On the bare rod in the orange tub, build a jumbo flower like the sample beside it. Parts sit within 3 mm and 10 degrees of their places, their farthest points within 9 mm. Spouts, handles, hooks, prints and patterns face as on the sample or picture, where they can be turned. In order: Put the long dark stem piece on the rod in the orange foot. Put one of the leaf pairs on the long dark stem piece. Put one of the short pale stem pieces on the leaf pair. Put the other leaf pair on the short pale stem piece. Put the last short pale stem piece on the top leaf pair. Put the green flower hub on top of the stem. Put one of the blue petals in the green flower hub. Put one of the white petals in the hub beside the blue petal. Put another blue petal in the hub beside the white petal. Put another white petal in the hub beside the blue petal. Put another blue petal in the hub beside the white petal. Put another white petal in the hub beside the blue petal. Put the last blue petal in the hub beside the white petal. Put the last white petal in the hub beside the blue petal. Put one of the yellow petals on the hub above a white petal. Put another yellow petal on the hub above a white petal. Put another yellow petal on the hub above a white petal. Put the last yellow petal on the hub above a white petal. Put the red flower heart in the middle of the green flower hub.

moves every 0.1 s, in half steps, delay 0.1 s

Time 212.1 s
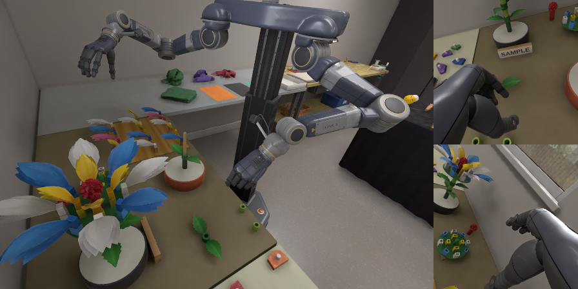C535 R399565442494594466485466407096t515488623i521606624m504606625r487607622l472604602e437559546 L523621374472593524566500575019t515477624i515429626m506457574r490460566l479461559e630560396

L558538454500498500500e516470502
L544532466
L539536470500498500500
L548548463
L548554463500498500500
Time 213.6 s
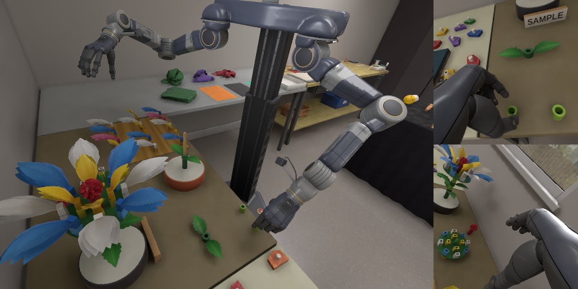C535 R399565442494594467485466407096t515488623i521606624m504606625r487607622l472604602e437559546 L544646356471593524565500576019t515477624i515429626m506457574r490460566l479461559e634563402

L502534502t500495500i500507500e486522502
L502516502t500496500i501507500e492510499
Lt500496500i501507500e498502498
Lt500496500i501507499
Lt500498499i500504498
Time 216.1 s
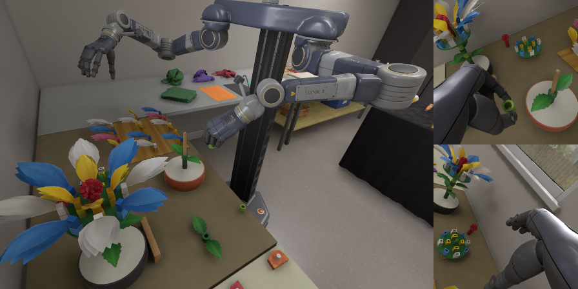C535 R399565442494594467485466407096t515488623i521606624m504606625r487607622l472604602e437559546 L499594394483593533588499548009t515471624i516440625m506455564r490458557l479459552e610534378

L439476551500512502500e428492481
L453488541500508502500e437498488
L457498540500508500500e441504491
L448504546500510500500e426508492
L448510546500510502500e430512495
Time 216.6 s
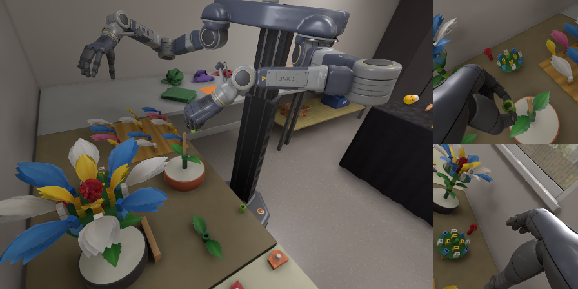C535 R399566442494594467485466407096t515488623i521606624m504606625r487607622l472604602e437559546 L483590407486593534592499539009t515471624i516440625m506455564r490458557l479459552e591532373

L462516533500508502500e447512500
L481518519500506500500
hold
Lt502493498
hold
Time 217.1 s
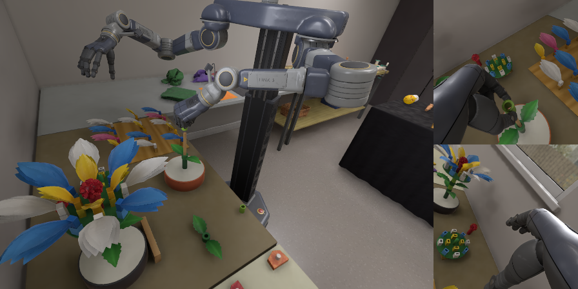C535 R399565442494594467485466407096t515488623i521606624m504606625r487607622l472604602e437559546 L476593414488593535594499533008t515471624i516440625m506455564r490458557l479459552e579534373

hold
hold
L500510502
L502522502500500502500
L502526502
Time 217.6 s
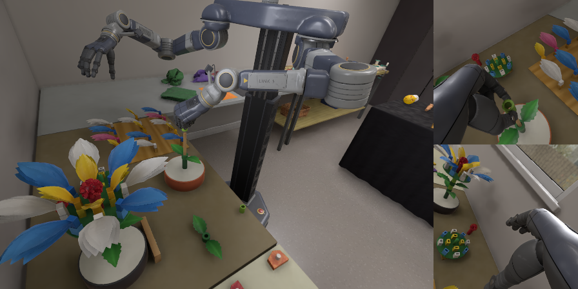C535 R399565442495594466485466407096t515488623i521606624m504606625r487607622l472604602e437559546 L476595414488593535594500533008t516471624i516439625m506455564r490458557l479459552e579535373

L504528501
L504538501
L502548500e493526503
L502554500
L502558500
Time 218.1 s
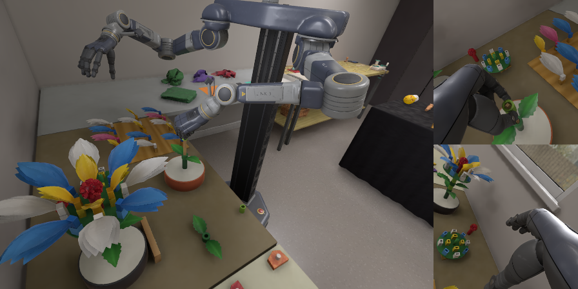C535 R399565442494594466485466407096t515488623i521606624m504606625r487607622l472604602e437559546 L476605414488593535594500533009t516471624i516440625m506455564r490458557l479459552e578541374

L502560500
L502558500
L502546500t499493499i500505499e495524505
L502532502e495514503
L502516500e500510502
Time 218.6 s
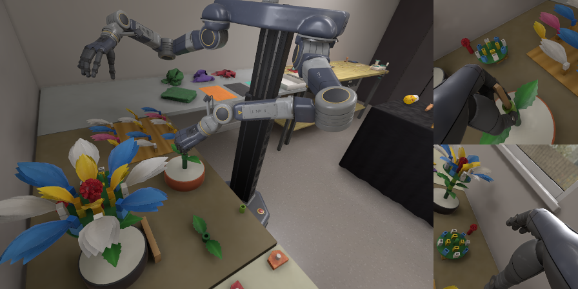C535 R399565442494594467485466407096t515488623i521606624m504606625r487607622l472604602e437559546 L476620414487593535594500533009t516471624i516440625m506455564r490458557l479459552e577551375

Lt501492498
hold
hold
Lt500495499i501504499
Lt500498500i500501500
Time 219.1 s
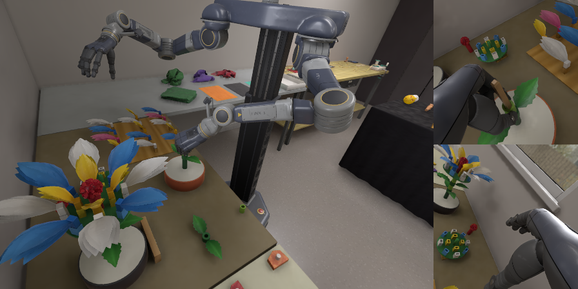C535 R399565442494594466485466407096t515488623i521606624m504606625r487607622l472604602e437559546 L476621414487593535594500533009t516471624i515440626m506455564r490458557l479459552e577553376

Lt500501500i500499500
Lt500502500i500498500
Lt500503500i500497500
Lt500503500i499496500
hold
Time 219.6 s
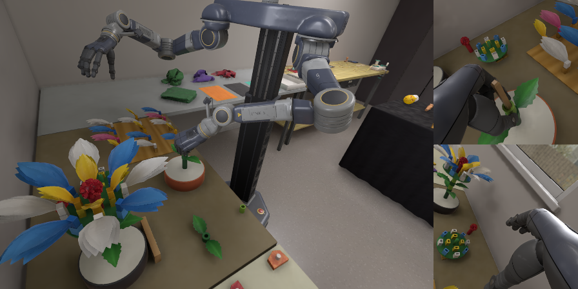C535 R399565442495594467485466407096t515488623i521606624m504606625r487607622l472604602e437559546 L476621414487593535594500533013t515474625i516437626m506455564r490458557l479459552e577553376

Lt500499500i500496500m500501503r500500502l500500502
Lm500500504r500500504l500501503
Lm500501507r500500504l501503504
L504496501t500502500i500497500r500502506l500501505
L504476499t500503500i500497500m500501505r500502504l500500504
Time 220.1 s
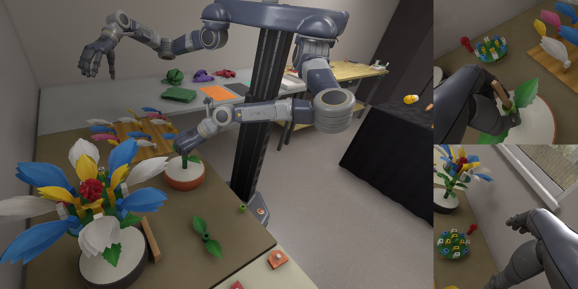C535 R399565442494594466485466407096t515488623i521606624m504606625r487607622l472604602e437559546 L476621414487593535594500533015t515474625i516432626m506456570r490458561l479461555e577553376

L505456493m500500502r500502503
L512454476m500500502r500500502l501500502
L519464458t500502500i500498500
L523486447500498500500t500503500i500497500e527466494
L526508439500496500500
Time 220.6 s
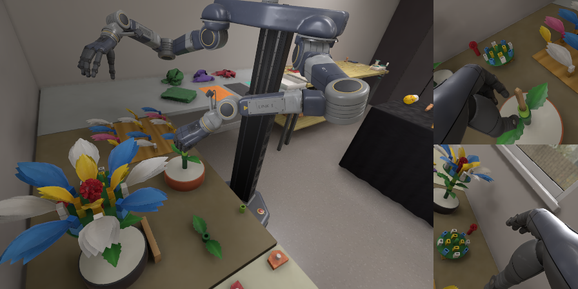C535 R399565443495594466485466407096t515488623i521606624m504606625r487607622l472604602e437559546 L478612407487593535594500534020t515477625i516429626m506457574r490460566l479461560e581545374

L532526426502494500500
L538538413502492500500
L541542407500492500500
L541542407498492500500e537536512
L541542407498492500500e532544515
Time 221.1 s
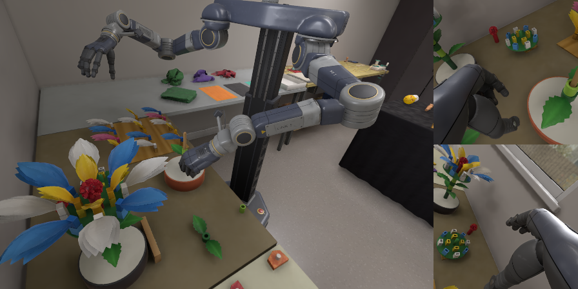C535 R399565442494594466485466407096t515488623i521606624m504606625r487607622l472604602e437559546 L487621384485593535592500540023t515479625i516427626m506457574r490459566l479461560e592547375

L541542407500492500500e525552518
L541544409500492500500e517552519
L539544409498492500500e507550519
L539546409498490500500e497546518
L538544415500488500500e489540517
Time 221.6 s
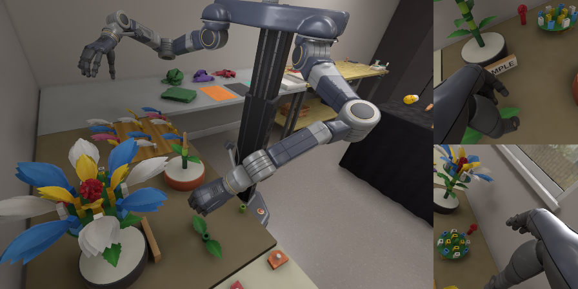C535 R399565442494594467485466407096t515488623i521606624m504606625r487607622l472604602e437559546 L497633358482593533588500547023t515479625i516427626m506457574r490459566l479461560e598560380

L530540436500488500500e486530512
L521532459498490500500
L509516481498494500500
L503504496
hold
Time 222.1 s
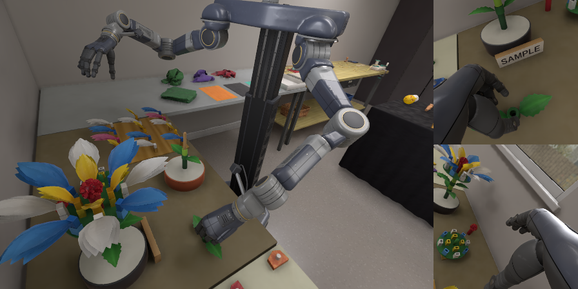C535 R399565442494594467485466407096t515488623i521606624m504606625r487607622l472604602e437559546 L502642345480593532584500555023t515479625i516427626m506457574r490459566l479461560e596568383

hold
L502520500
L502544498t500494500i500506500
L502552502t500493500
L502544502i500507500
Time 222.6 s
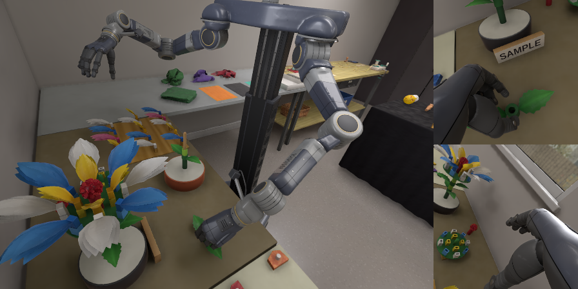C535 R399565442494594467485466407096t515488623i521606624m504606625r487607622l472604602e437559546 L502648345480593532584500555019t515477625i516429626m506457574r490459566l479461560e594571384

L502524502t500494500i500507500
L502506502t500495500i500507500
Lt500499499i500503499
Lt500494498i500507498m500500499r500500499l500500499
Lt500490497i501511497m500500497r500500497l500500497
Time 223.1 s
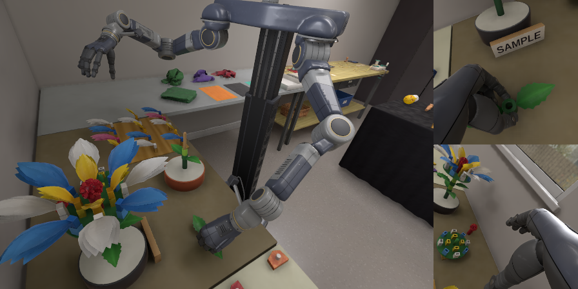C535 R399565442494594466485466407096t515488623i521606624m504606625r487607622l472604602e437559546 L502653345480593532584500555012t515473625i515435626m506457574r490459566l479461560e591575386

Lt501487496i502512496
L502496502t501488497m500500497r500500497l501500497
L499480504500506502500i502511497m500500497r500500497l501499497
L499460508500512502500m500500497e506476487
L493440521500520500500t501490498i501510498m500500497r500500497l500500498
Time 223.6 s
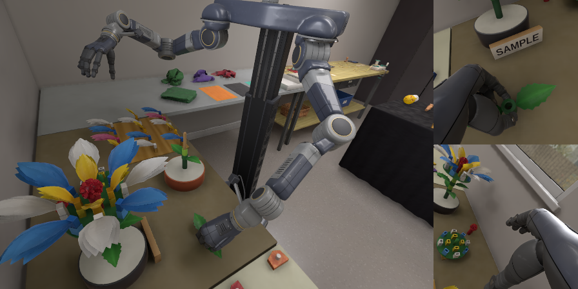C535 R399565442494594467485466407096t515488623i521606624m504606625r487607622l472604602e437559546 L502650346480593532585500552011t515472624i516436626m507456570r490460562l479460555e591575386

L486428538500528500500i501510497m500500497r500500497l500500498
L480422549500534500500m500500497l500500498
L479420555500536500500m500500497r500499497l500499498
L476422559500536500500m500500497e491462480
L476424559502536500500m500499498l500499499e483460479
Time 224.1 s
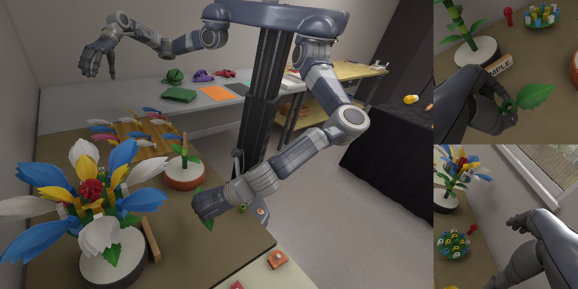C535 R399565442494594467485466407096t515488623i521606624m504606625r487607622l472604602e437559546 L497630357490593536597500525011t515472624i515436626m507456565r490459558l479460552e594565381

L476424561502536500500r499499499l500499499e478464482
L476424561502536500500e474466486
L476424563502536500500e468466487
L476426563500536500500i501509498m500499499r500498499e465468488
L476430565500536500500e459468489
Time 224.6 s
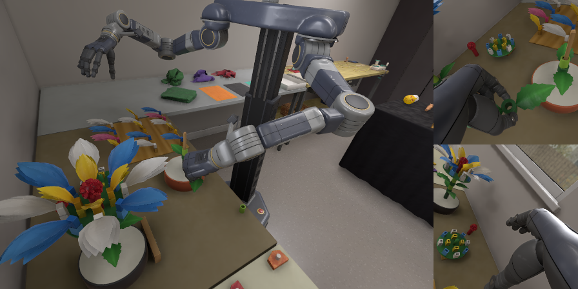C535 R399565442494594467485466407096t515488623i521606624m504606625r487607622l472604602e437559546 L491610374503593538600500491011t515472624i515436626m507455563r490458556l478458551e588555376

L475434567502536500500e451466490
L473440569502536500500
L473446571502536500500
L474456573502534500500
L475468569500530500500
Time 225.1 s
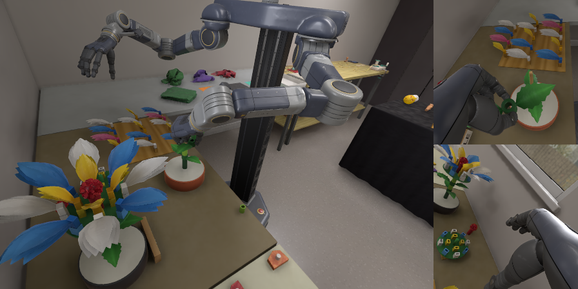C535 R399565442494594467485466407096t515488623i521606624m504606625r487607622l472604602e437559546 L484593393516592535591500458011t515471624i515436626m507454562r490457556l478458551e576546375

L478484559500526500500e452486507
L484494548502522500500
L485500544502524500500
L484504548500528502500
L485506542500532502500
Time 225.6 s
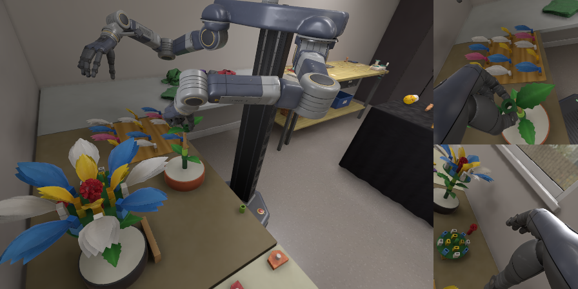C535 R399565442494594467485466407096t515488623i521606624m504606625r487607622l472604602e437559546 L478590408524592530577501436011t515471624i515436626m507454562r490457556l478458551e562544377

L489506533500536500500
L495508521500536500500
L498510514500534500500e450494524
L501508506500528500500
L502504502500520500500
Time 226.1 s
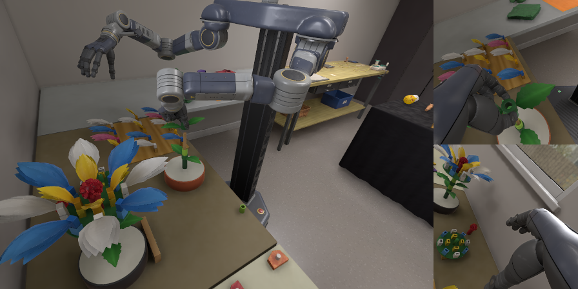C535 R399565442494594467485466407096t515488623i521606624m504606625r487607622l472604602e437559546 L475593414532592521553501415011t515471624i515436626m507454562r490457556l478458551e548545383

L504502503500512500500
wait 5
L504500501
hold
hold
hold
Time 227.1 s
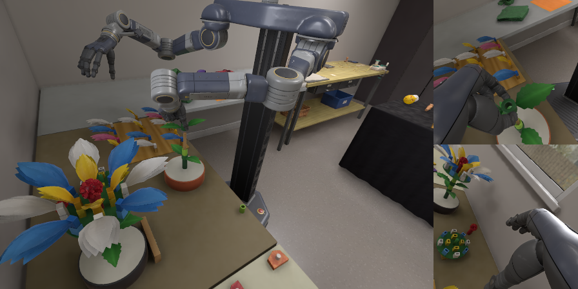C535 R399565442495594466485466407096t515488623i521606624m504606625r487607622l472604602e437559546 L476594414534592518546501411011t515471624i515436626m507454562r490457556l478458551e544544385

L504510501502498500500
L504520499502496502500
L504524499t500491498i502511497
L504528501
L504538501
